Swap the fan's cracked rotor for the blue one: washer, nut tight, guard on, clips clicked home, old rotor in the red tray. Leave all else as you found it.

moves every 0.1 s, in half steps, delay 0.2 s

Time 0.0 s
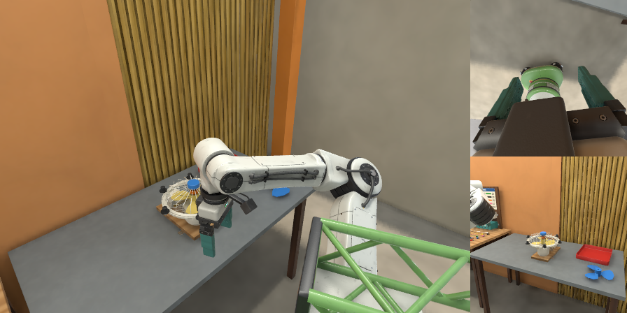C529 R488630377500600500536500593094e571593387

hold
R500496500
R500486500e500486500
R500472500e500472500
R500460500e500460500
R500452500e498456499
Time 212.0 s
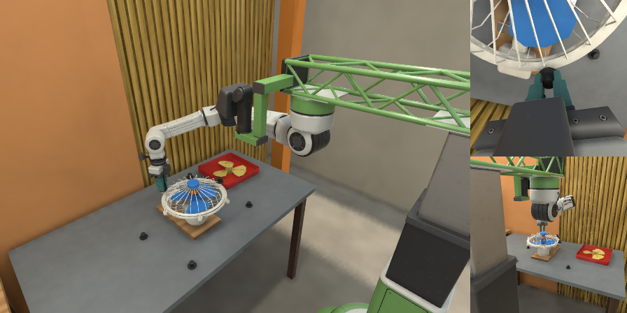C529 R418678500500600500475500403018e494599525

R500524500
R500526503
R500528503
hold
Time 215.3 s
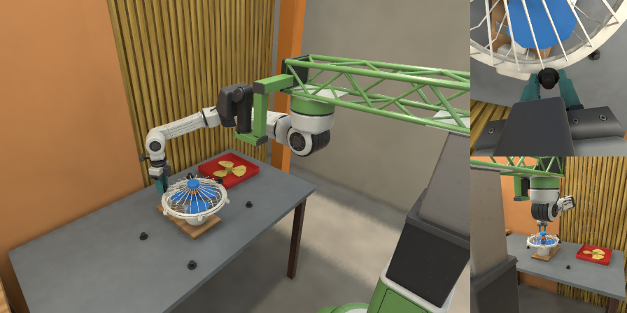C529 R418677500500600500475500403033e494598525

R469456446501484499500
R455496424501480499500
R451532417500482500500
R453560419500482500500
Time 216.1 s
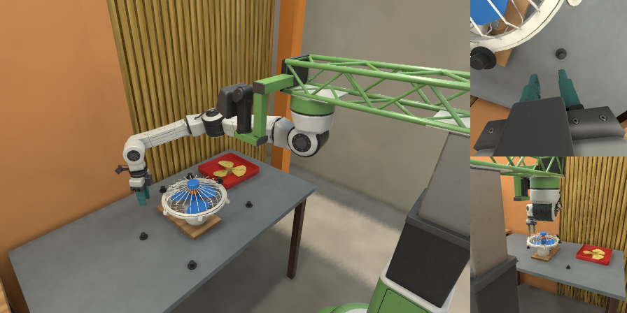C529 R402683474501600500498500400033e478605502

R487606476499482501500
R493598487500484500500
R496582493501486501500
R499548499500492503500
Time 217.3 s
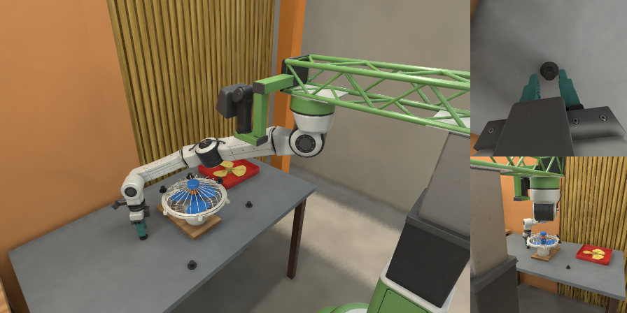C529 R399714468500600500515500401033e475626483

R500520500
hold
hold
R500498500500498500467
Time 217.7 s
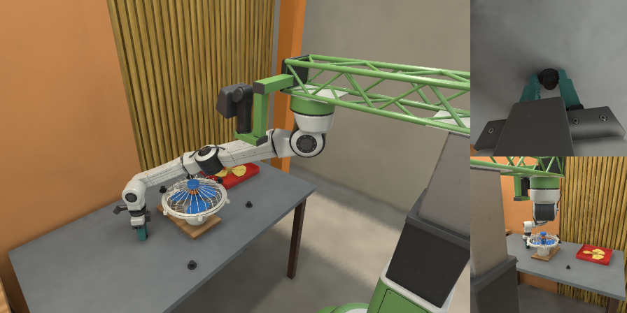C529 R399719469500600500515500401033e475629478

hold
hold
hold
hold
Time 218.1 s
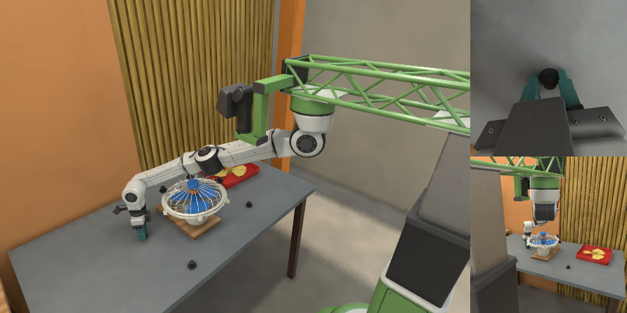C529 R399718469500600500516500401024e475629478

hold
hold
hold
R503468497500494500500
R508436497500488500500
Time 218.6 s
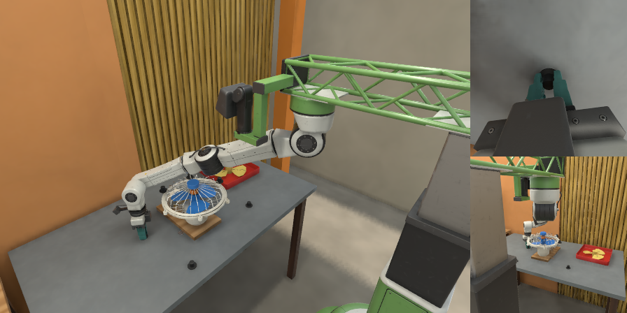C529 R399718469500600500516500401018e475629478

R521412499500478500500
R537408494500472500500
R549404493499468499500
R555404493500466497500
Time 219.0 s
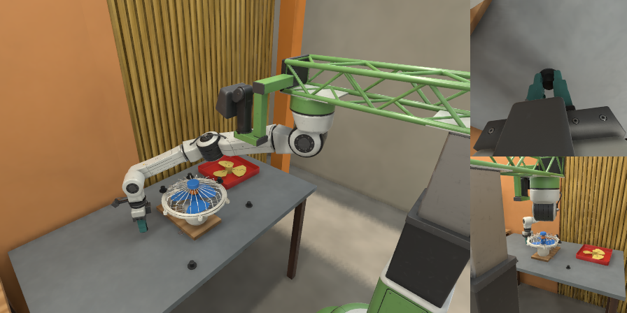C529 R403702468499600500530500405018e477616495

R559404492500466497500
R561406490500466497500
R562408489499466499500
R562412489499466499500
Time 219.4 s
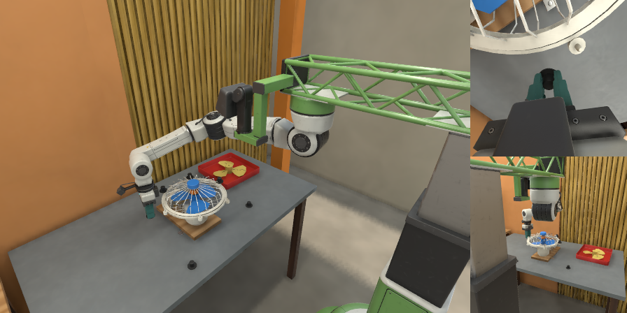C529 R415682466499600500553501415018e482601509

R557434492499470499500
R548464492500476497500
R528506494500486497500
R510538496
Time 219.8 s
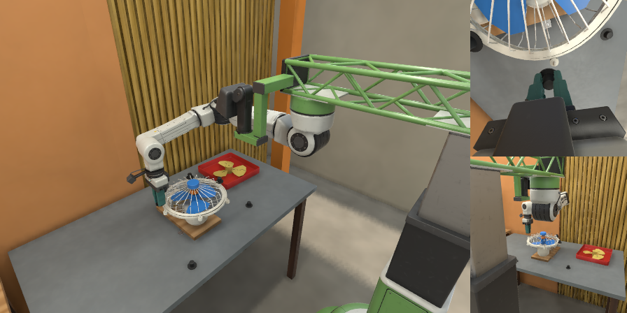C529 R427669464500600500570500428018e488592517

R501548499
R500538500
R500520500
hold
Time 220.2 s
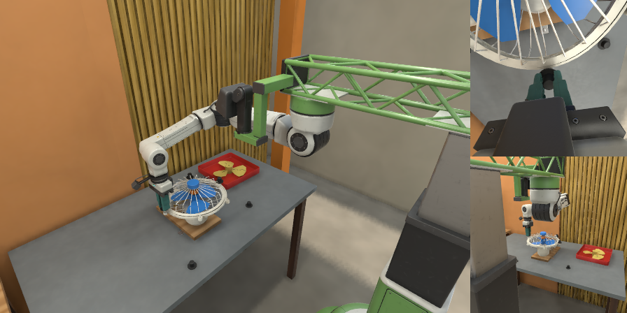C529 R428677464501600500571500430018e487596517

hold
R500500500
hold
R500504500
R500514500
R500522500
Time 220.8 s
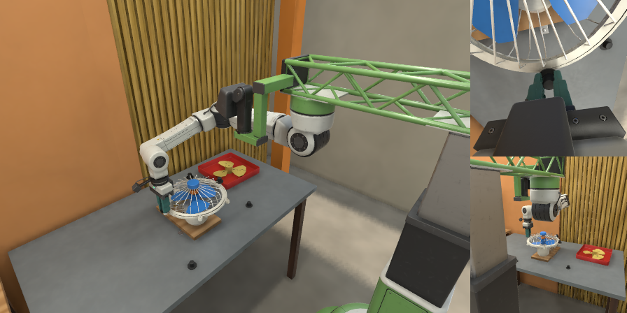C529 R428678464501600500571500430018e487597517

R500524500
R501528501
R501528501
hold
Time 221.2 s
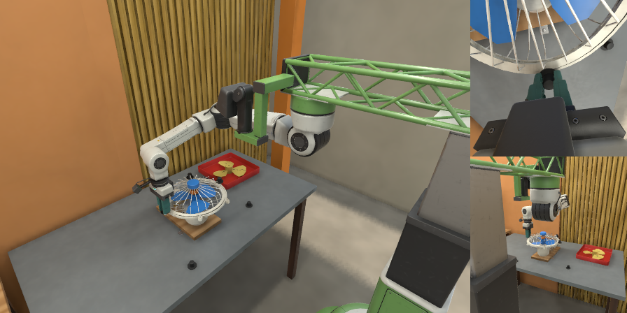C529 R428679464500600500571500430019e487598517

hold
R500512503
R499500501
R500498500
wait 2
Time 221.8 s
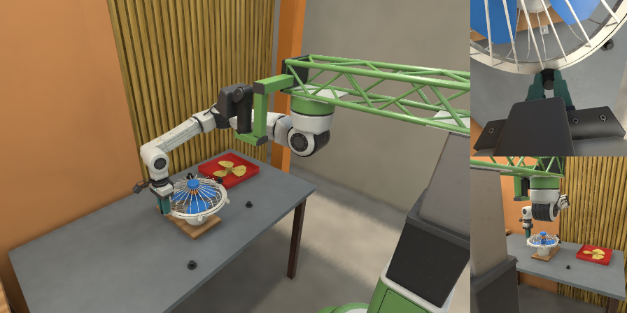C529 R428679464500600500571500430018e487598517

R500498500500500500514
hold
hold
hold
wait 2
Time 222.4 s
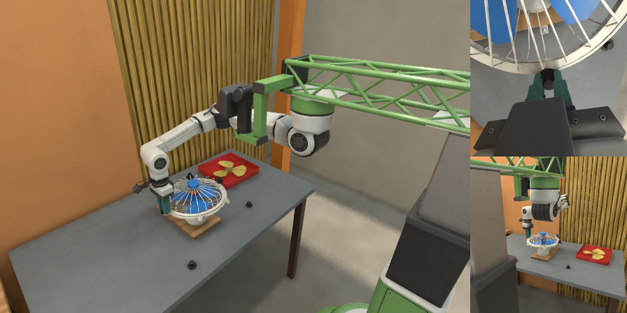C529 R428679464500600500571500430027e487598517

hold
hold
R500468500
R503438497500498500500
R516424482500492500500
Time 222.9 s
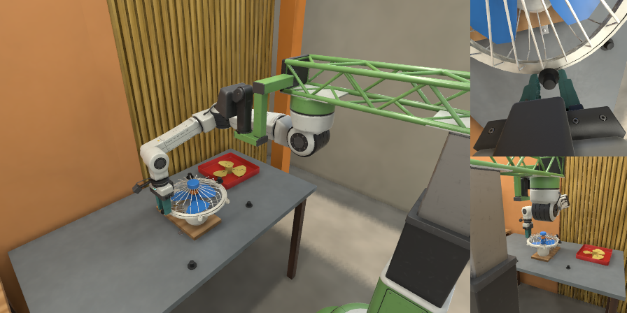C529 R428677464500600500571500430032e487596517

R533434462500488500500
R549470442500484500500
R562512429500484500500
R564542425500484500500
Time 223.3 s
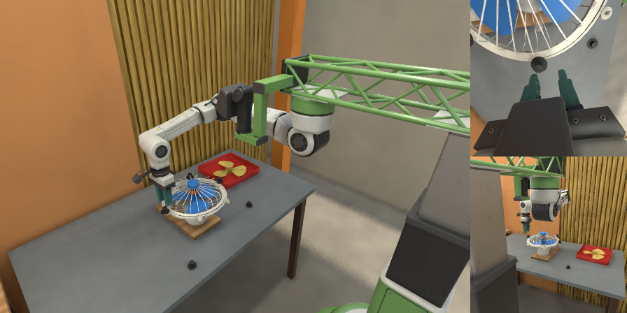C529 R434665457500600500577500436032e488588517

R559554429500484500500
R555564436499484499500
R551574441499484499500
R544584450500482500500
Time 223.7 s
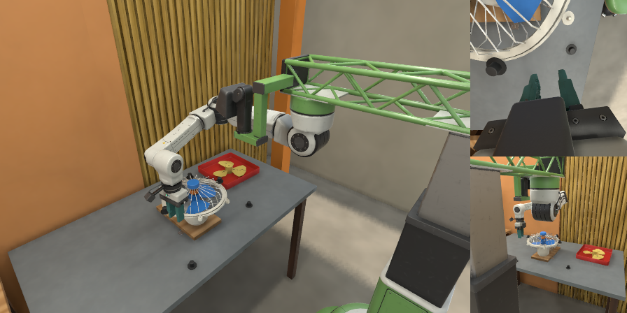C529 R447676442500600500584500445032e484593512

R535590459500482500500
R527596467500484500500
R520600477500484500500
R513592487500486500500
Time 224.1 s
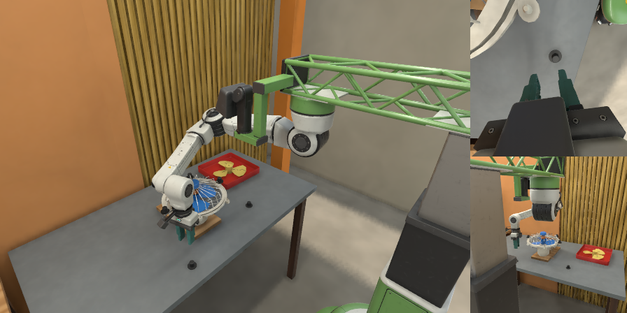C529 R455695433500600500590500456032e479605505

R506576494500488500500
R503544497
hold
R499500501
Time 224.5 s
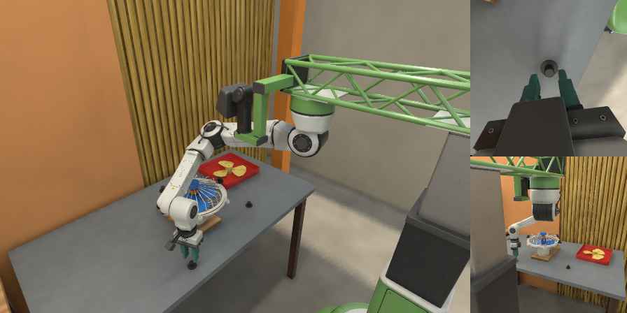C529 R457711431500600500593500464032e479615501

hold
hold
hold
R500512500
R500528500
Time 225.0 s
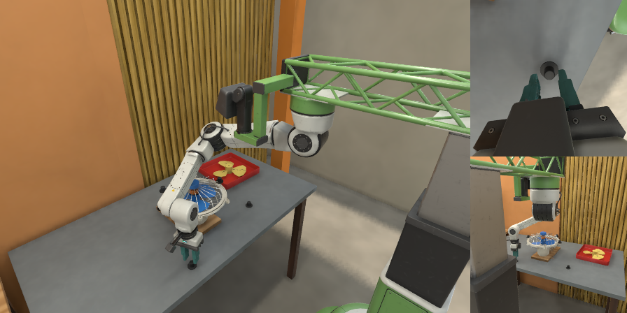C529 R456711431500600500593500464032e479615501

R501536499
R501532499
R500518500
R500506500
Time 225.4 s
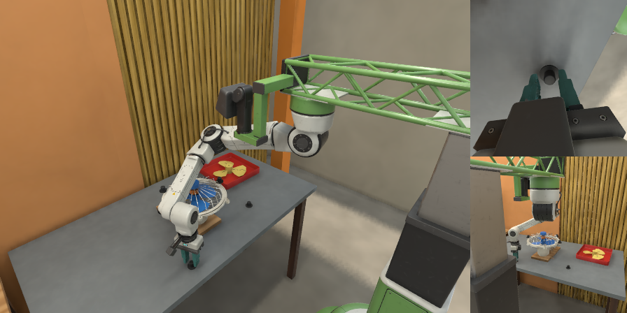C529 R457717431500600500593500464032e479619499

hold
R501500499500500500467
hold
hold
hold
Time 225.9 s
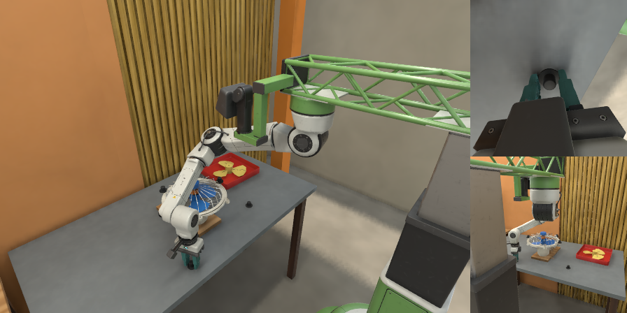C529 R457718431500600500593500464032e479619499

hold
hold
hold
hold
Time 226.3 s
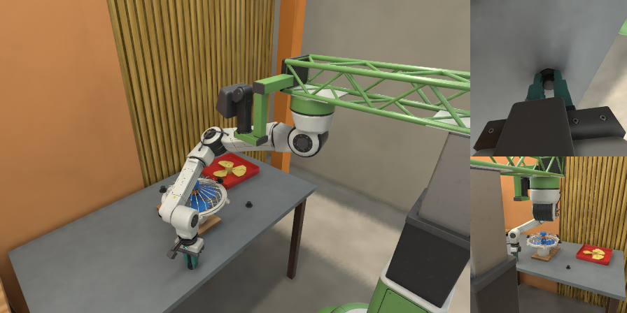C529 R457718431500600500593500464018e479619499

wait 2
R500468503500492500500
R500436506500484500500
R503414514500476500500
R508406523500470500500
